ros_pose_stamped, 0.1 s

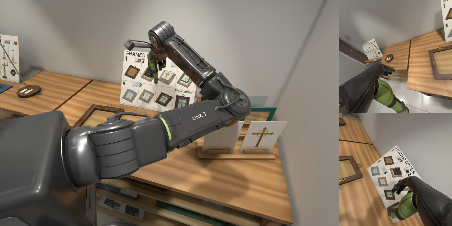R 448 -396 264, 0 0 -100, 100 -9 0, 41, tips 15 18 124, 24 72 126, 6 75 125, -9 40 66, -21 39 60. L 446 170 313, 0 0 -100, -100 0 0, 96, tips 15 12 123, 21 -106 124, 4 -106 125, -13 -107 122, -28 -104 102. Base. Camera -202 -248 630, 72 -24 -65, -31 -95 0
right_pose: {position: {x: 0.4480, y: -0.3964, z: 0.2639}, orientation: {x: -0.737, y: -0.675, z: -0.001, w: 0.000}}
right_gripper: {position: 0.0406}
right_thumb: {thumb_x: 0.0151, thumb_y: 0.0178, thumb_z: 0.1245}
right_index: {index_x: 0.0239, index_y: 0.0715, index_z: 0.1255}
right_middle: {middle_x: 0.0061, middle_y: 0.0751, middle_z: 0.1254}
right_ring: {ring_x: -0.0095, ring_y: 0.0401, ring_z: 0.0664}
right_little: {little_x: -0.0210, little_y: 0.0393, little_z: 0.0599}
left_pose: {position: {x: 0.4462, y: 0.1703, z: 0.3135}, orientation: {x: 0.707, y: -0.707, z: -0.001, w: 0.001}}
left_gripper: {position: 0.0960}
left_thumb: {thumb_x: 0.0151, thumb_y: 0.0120, thumb_z: 0.1231}
left_index: {index_x: 0.0211, index_y: -0.1057, index_z: 0.1242}
left_middle: {middle_x: 0.0040, middle_y: -0.1062, middle_z: 0.1253}
left_ring: {ring_x: -0.0125, ring_y: -0.1069, ring_z: 0.1215}
left_little: {little_x: -0.0281, little_y: -0.1044, little_z: 0.1022}
base: {forward: 0.0000, left: 0.0000, turn_left: 0.000}

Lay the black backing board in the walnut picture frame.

right_pose: {position: {x: 0.4307, y: -0.4302, z: 0.2605}, orientation: {x: -0.749, y: -0.662, z: -0.001, w: 0.001}}
right_gripper: {position: 0.0269}
right_thumb: {thumb_x: 0.0151, thumb_y: 0.0268, thumb_z: 0.1245}
right_index: {index_x: 0.0239, index_y: 0.0655, index_z: 0.1255}
right_middle: {middle_x: 0.0061, middle_y: 0.0701, middle_z: 0.1255}
right_ring: {ring_x: -0.0096, ring_y: 0.0399, ring_z: 0.0670}
right_little: {little_x: -0.0208, little_y: 0.0394, little_z: 0.0598}
left_pose: {position: {x: 0.4464, y: 0.1705, z: 0.3133}, orientation: {x: 0.707, y: -0.707, z: -0.001, w: 0.000}}
base: {forward: -0.0001, left: 0.0000, turn_left: 0.000}
